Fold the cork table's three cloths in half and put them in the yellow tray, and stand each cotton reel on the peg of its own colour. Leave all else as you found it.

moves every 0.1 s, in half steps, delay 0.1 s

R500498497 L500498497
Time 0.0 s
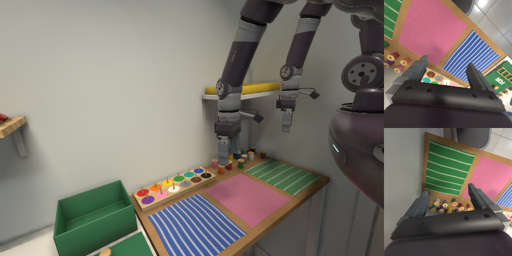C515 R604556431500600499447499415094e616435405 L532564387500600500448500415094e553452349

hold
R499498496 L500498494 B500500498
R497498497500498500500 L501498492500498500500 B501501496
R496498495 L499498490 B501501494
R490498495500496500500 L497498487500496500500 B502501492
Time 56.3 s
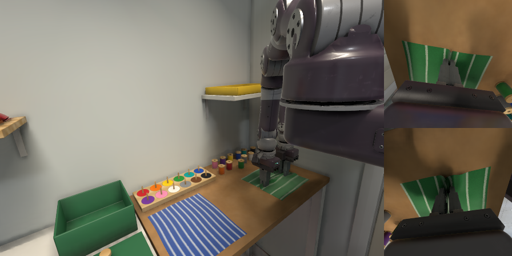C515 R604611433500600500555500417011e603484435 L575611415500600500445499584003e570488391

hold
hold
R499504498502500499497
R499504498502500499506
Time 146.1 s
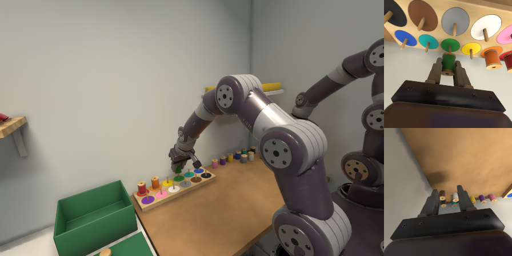C515 R608581443481594528417500444044e635492370 L481593431471583548415500448030e532509354

L502510499
L500512497
L500516497
L502516499
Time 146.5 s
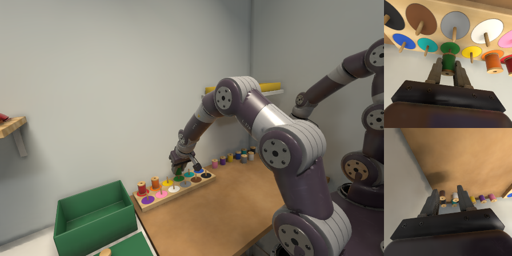C515 R608581443481594528417500444044e635492370 L482596431471583548415500448030e531510355

L502516499
L502514499
L500512497
L502508499
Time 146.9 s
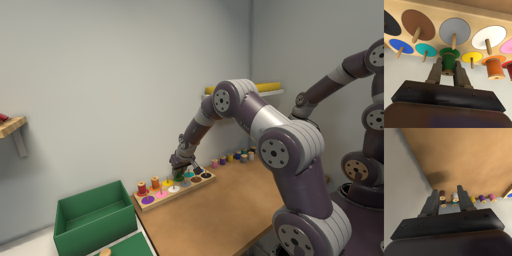C515 R608581443481594528417500444044e635492370 L482600431471583548415500448030e530511357

L502504499
hold
hold
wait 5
L500498497500500500511
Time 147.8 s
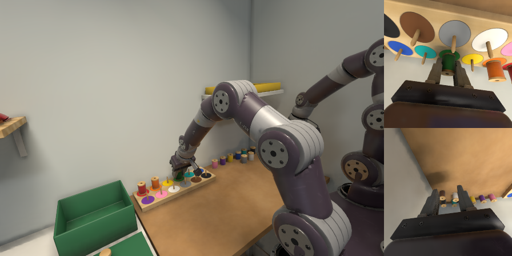C515 R608581443481594528417500444044e635492370 L482601431471583548415500448030e530512357

hold
hold
hold
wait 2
L505482493
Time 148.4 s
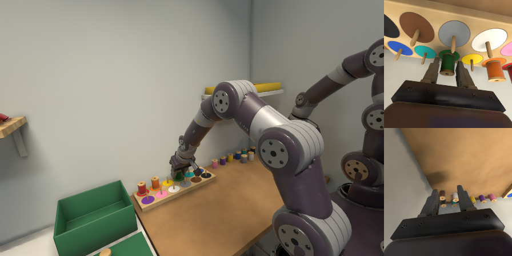C515 R608581443481594528417500444044e635492370 L482601431471583548415500448041e530512357

L510462487
L519446482
L527444482
L542458493
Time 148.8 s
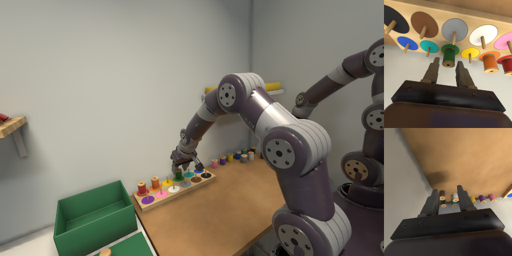C515 R608581443481594528417501444044e636492370 L484593428471583548415500448041e533508353

L557478509
L571492519500502500500
L576498525
L579500525
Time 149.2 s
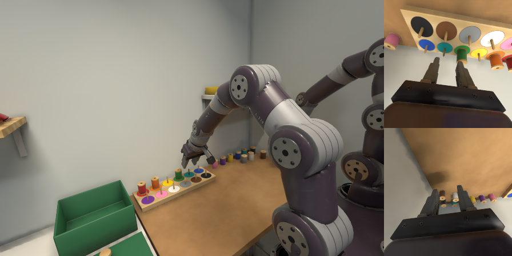C515 R608581443481594528417501444044e635492370 L497589431471583548414500448041e539504350

L578500523
L578502523499502498500
L577504526
L576502527
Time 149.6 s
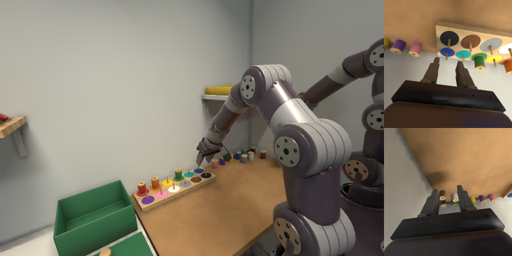C515 R608581443481594529417501444044e635492370 L513589436471583548414499449041e546505352

L576504527500502500500
L574506532
L571510537502502499500
L566512541502502499500
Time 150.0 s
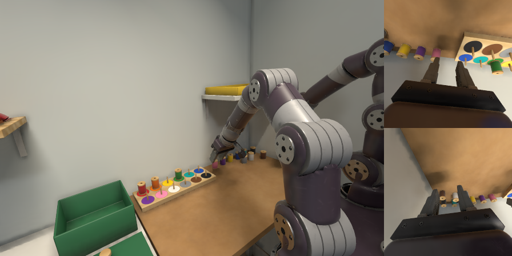C515 R608581443481594529417501444044e635492370 L529590443471583548414499449041e552507356

L565514542
L565514542
L566514544502504499500
L559514547
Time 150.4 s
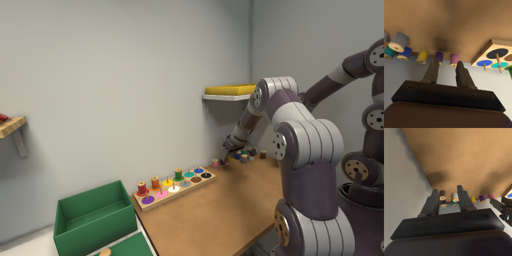C515 R608581443481594529417501444044e636492370 L543594452471583548414499450041e557512363

L548516554
L535516557
L524514556
L515510545
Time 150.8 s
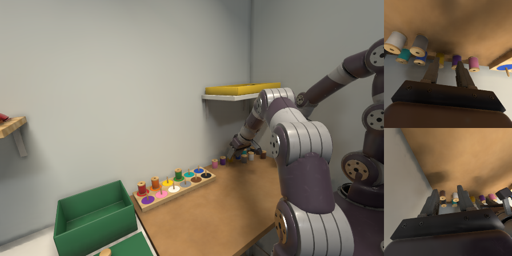C515 R608581443481594529417501444044e636492370 L552597464472583548413500451041e562519373

L507506533
L503502516
hold
hold
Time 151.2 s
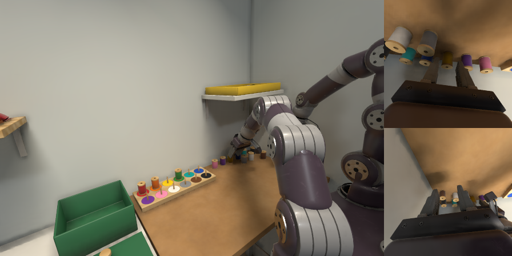C515 R608581443481594528417500444044e636492370 L554599470472583548413500451041e563525379

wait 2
L499498498
hold
L496498498
hold
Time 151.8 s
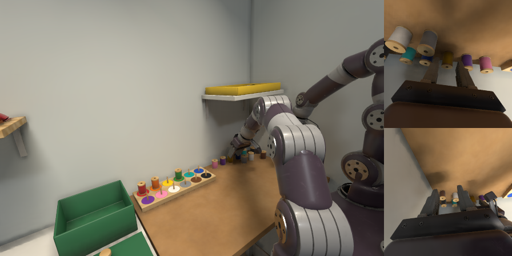C515 R608581443481594528417500444044e635492370 L554599470473583549413500451041e563525378

hold
hold
L498502501
L494506505
L492512509
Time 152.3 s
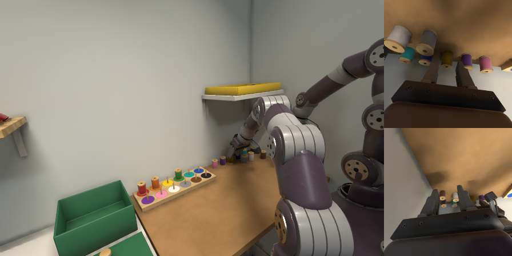C515 R608581443481594528417500444044e635492370 L554599471473583549413500451041e563525379

L490516513
L489516515
L490516513
L492514512
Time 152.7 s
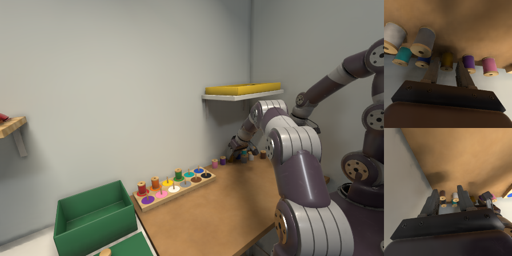C515 R608581443481594528417500444044e636492370 L552603474473583548413500451041e562529382

L492512512
L492508509
L494504505
L498502501
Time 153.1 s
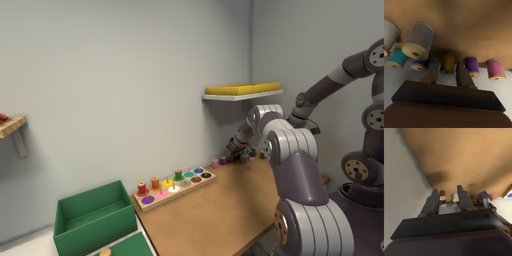C515 R608581443481594528417500444044e635492370 L550606477473583548413500451041e561532384

hold
hold
hold
L499498498500500500497
hold
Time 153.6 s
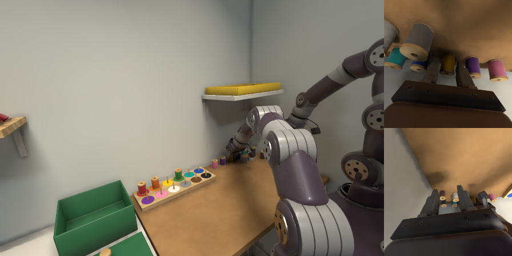C515 R608581443481594528417500444044e636492370 L550606477473583549413500451041e561533385

L499498498500500500497
hold
L500498497500500500497
hold
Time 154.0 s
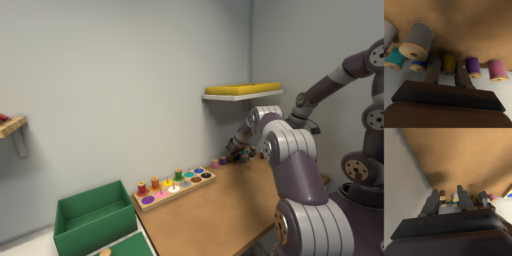C515 R608581443481594528417500444044e636492370 L550606477473583548413500451036e561533385

L500498497500500500497
hold
L497498497500500500497
hold
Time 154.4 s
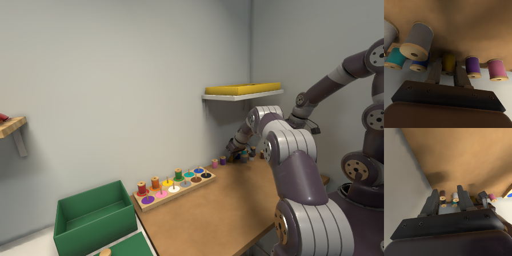C515 R608581443481594528417500444044e636492370 L550606477472583548413500451031e561533385

hold
hold
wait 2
L502484487
L505472475
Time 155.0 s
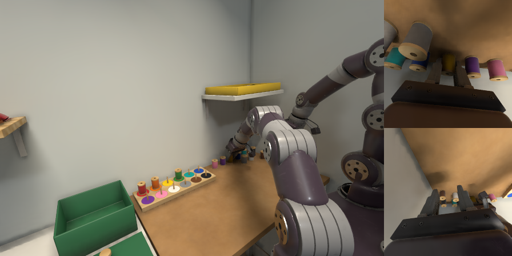C515 R608581443481594528417500444044e635492370 L550606477472583548413500451031e561533385

L505462454
L501462436
L493462430
L484466429
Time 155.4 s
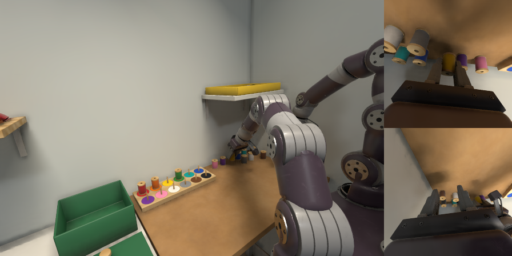C515 R608581443481594528417500444044e636492370 L550599467472583549413500451031e561524377

L470470431
L457472434
Re500502500 L453472438e478454453
L447476440
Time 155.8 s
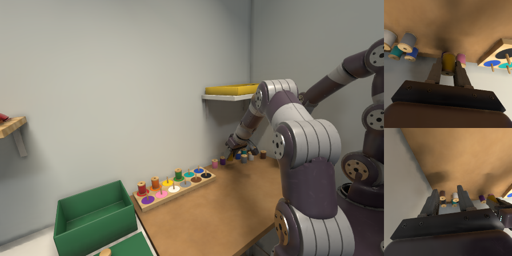C515 R608581443481594528417500444044e635492370 L544593453473583549413500451031e559513365

L441482446
L434490454500496500500
L430496457
L427498460498496501500
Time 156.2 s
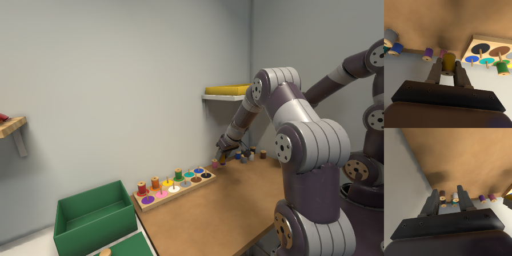C515 R608581443481594528417500444044e636492370 L531590443472583549413500450031e554506356

L425498461498496501500
L427498460498496501500
L428496462500496500500
L428496462500496500500
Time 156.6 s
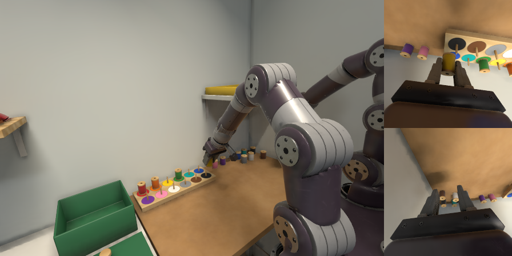C515 R608581443481594528417500444044e636492370 L515590435471583548414500449031e548504352

L425498461500496500500
L425498461498496501500
L427498460498496501500
L428496462500496500500
